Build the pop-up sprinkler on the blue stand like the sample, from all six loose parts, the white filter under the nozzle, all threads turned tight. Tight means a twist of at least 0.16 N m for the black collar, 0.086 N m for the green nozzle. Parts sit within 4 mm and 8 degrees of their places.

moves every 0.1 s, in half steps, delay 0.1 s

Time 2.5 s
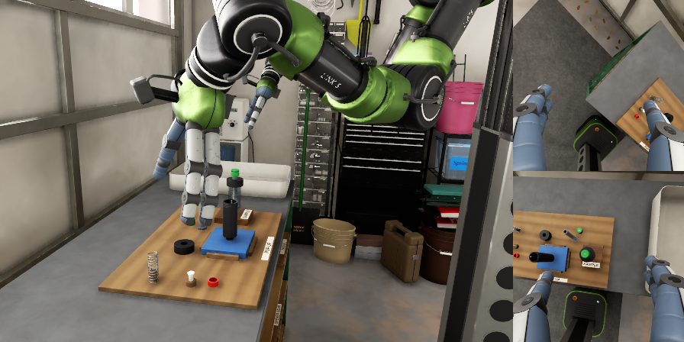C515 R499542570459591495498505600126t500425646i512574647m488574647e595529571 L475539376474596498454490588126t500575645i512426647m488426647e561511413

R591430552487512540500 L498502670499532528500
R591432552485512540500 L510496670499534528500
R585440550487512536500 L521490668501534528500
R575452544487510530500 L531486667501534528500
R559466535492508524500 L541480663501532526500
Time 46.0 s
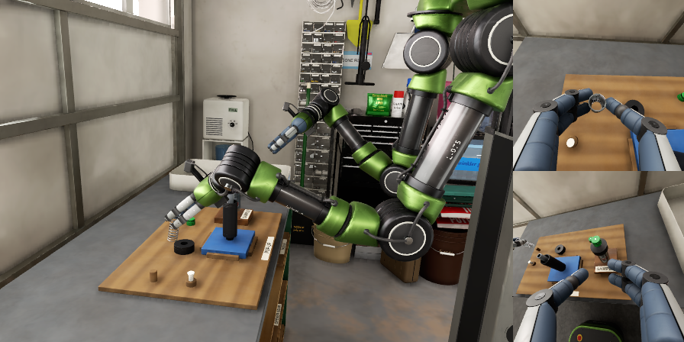C515 R517561559427568490505519598028t500477645i512521646m488521646e615581544 L458585469428567519526500597018t500518644i512483646m488482646e574577433

L579428581500520500500t500494499
L579428581500520500500m500506498
L579430583500520500500t500494498i500505499
L581436585502520500500t500494498m500507498
L583444585502518502500
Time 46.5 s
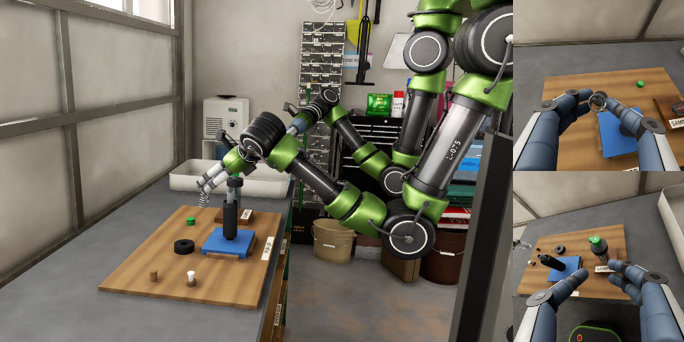C515 R517561559427568490505519598028t500477645i512521646m488521646e615581544 L474570487431567528539500592017t500517645i512484646m488482646e578578437

L577464579502516502500
L566482566502514502500
L548500548502512500500
L531508531t500496499i500503499m500505499
L517510517
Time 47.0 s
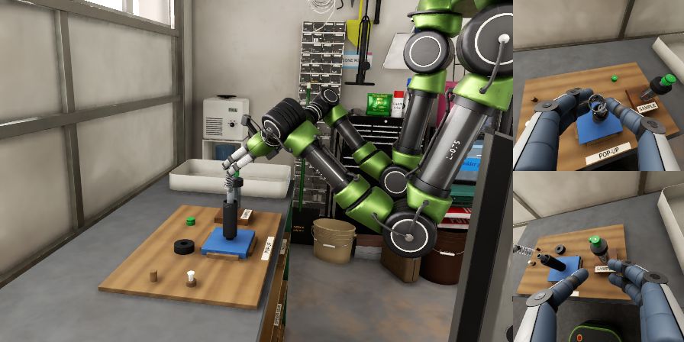C515 R517561559427568490505519598028t500477645i512521646m488521646e615581544 L488565502434566536548500588017t500517645i512484646m488482646e582578440

hold
hold
hold
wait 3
L500506500498502498500
L498508502494502496500
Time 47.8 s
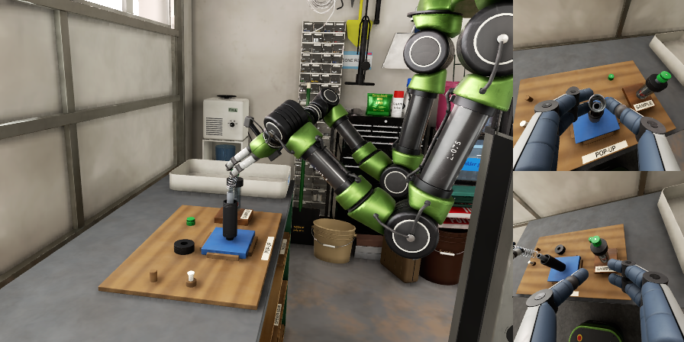C515 R517561559427568490505519598028t500477645i512521646m488521646e615581544 L489566503434566537549500587017t500517645i512484646m488482646e583579440

L498510502
L500510502496500496500
L502510500
L502508500
L500506500
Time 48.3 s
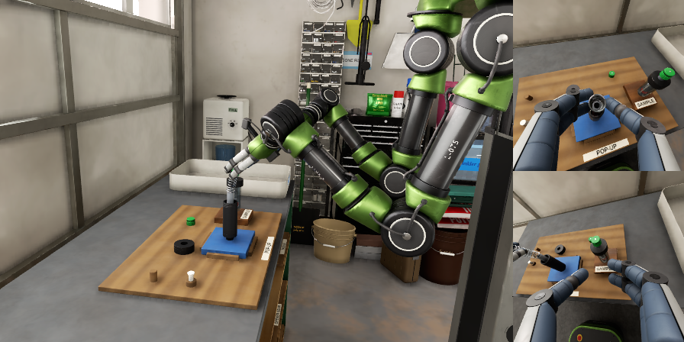C515 R517561559427568490505519598028t500477645i512521646m488521646e615581544 L489568504437569535549501587017t500517645i512484646m488482646e581578440

L498504502
hold
L496504502
L496504502496500496500
L494506504492500490500
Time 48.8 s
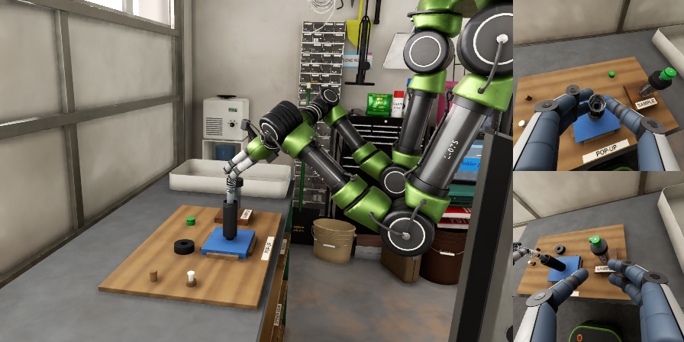C515 R517561559427568490505519598028t500477645i512521646m488521646e615581544 L488568504437569535549501587017t500517645i512484646m488482646e581578441

L492506506487500480500
L490510508485500473500
L492520506487500478500
L496530502
L500536498
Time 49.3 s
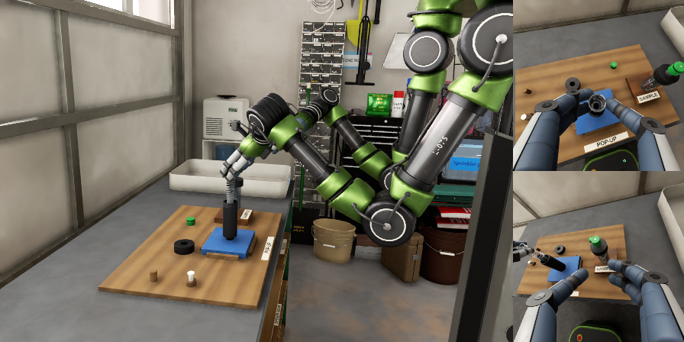C515 R517561559427568490505519598028t500477645i512521646m488521646e615581544 L486571506447580529550501587017t500517645i512484646m488482646e573575444

L502538498
L502536498
L502536498
L502534498
L502532498
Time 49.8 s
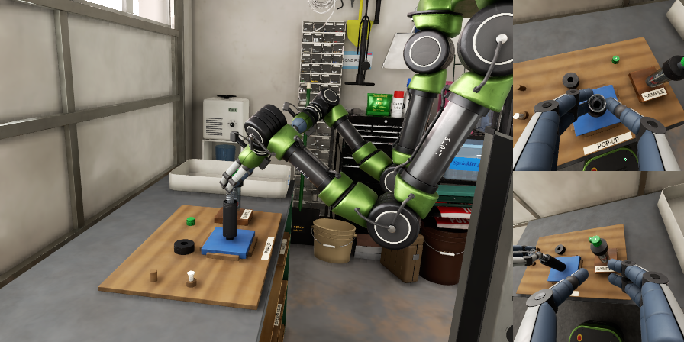C515 R517561559427568490505519598028t500477645i512521646m488521646e615581544 L486578506448581528550502587017t500517645i512484646m488482646e575576444

L502528498
L500524498
hold
L502508500
hold
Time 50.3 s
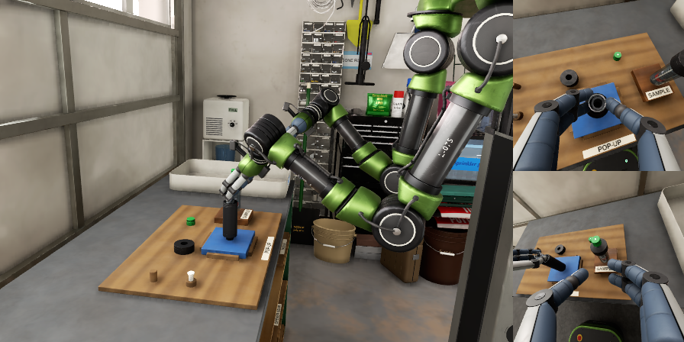C515 R517561559427568490505519598028t500477645i512521646m488521646e615581544 L486583505448581528550502587017t500517645i512484646m488482646e577577443

L502502500
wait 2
Lt500498499i500501499m500503499
Lt500501500i500501500m500501500
Lt500502500i500499500m500498500
Lt500502500i500497500m500497500
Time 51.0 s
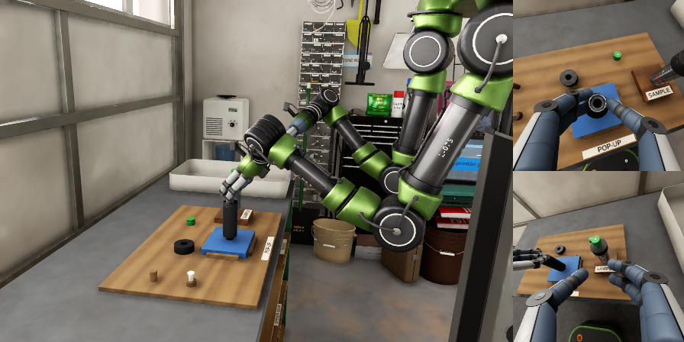C515 R517561559427568490505519598028t500477645i512521646m488521646e615581544 L486583506448581528550502587019t500519645i512484646m488482647e577577443

Lt500503500i500495500m500495500
Lt500508500i500491500m500491500
Lt500516500i500483500m500485500
Lt500522500i500478500m500480500
hold
